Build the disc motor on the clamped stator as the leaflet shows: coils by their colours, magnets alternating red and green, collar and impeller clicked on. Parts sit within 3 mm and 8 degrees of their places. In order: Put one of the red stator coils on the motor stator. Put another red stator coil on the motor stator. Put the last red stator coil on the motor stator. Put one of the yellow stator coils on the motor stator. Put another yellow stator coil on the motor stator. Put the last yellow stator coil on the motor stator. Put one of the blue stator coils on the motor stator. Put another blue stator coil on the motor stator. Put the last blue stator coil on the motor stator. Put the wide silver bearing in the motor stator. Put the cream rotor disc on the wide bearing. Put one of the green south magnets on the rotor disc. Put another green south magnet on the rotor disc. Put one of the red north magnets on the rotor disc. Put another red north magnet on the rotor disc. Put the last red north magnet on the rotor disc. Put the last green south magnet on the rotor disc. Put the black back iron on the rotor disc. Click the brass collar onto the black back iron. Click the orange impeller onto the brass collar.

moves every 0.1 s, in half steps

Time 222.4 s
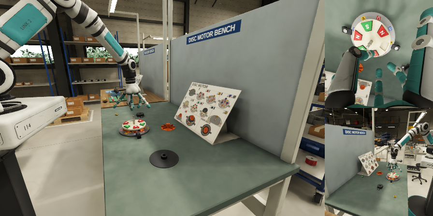C516 R456565474506600499523500597045t500470646i613463629m518525646r483525647l389464630e407440407

B503502500
B510509500
B520519500
B530528500
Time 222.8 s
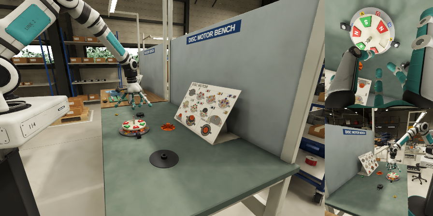C516 R459564478507600499523500597045t500470646i613463629m518525646r483525647l388463629e411440412

B537535500
B541540500
B543541499
B542539499
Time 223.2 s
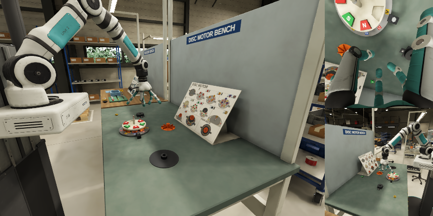C516 R474565499506600498523500597045t500470646i613463629m518525646r483525647l388463629e425440431

B537535500
B530528500
B522520500
B511510500
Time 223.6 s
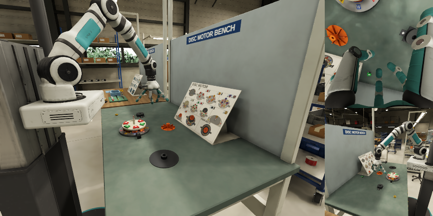C516 R485565513506600498523500597045t500470646i613463629m518525646r483525647l388463629e436440446

hold
hold
hold
hold
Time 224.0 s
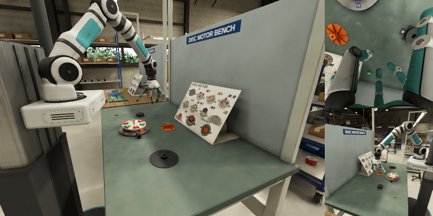C516 R485564513506600499523500597045t500470646i613463629m518525646r483525647l388463629e437440447

hold
hold
hold
R500498498500502500500
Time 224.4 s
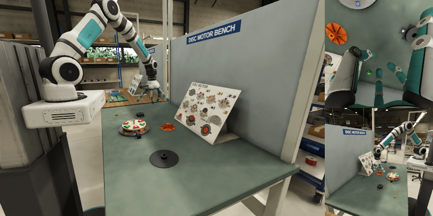C516 R486565514506600499523500597045t500470646i613463629m518525646r483525647l388463629e437440447

R509500505500510500500
R521504513500520500500
R539514528500540500500
R556526541502560500500
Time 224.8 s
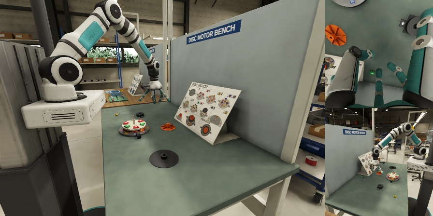C516 R491566518506600497539500592045t500470646i613463629m518525646r483525647l388463629e440444450

R569542547502572502500
R578554549502576502500
R583558546502574500500
R584558540504568499500
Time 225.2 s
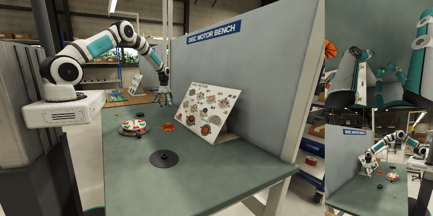C516 R508578528502600495582501557045t500470646i613463629m518525646r483525647l388463629e452465460

R583550530506564499500
R579540520504562499500
R567526508504558497500
R553514501504550497500
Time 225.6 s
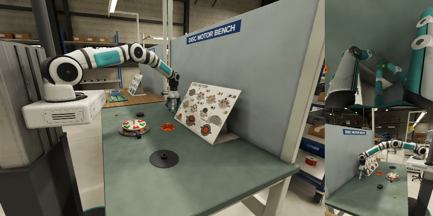C516 R525587533501600496599500513045t500470646i613463629m518525646r483525647l388463629e462487463

R534506496504536497500
R515508495502522500500
R504504497502512500500
hold
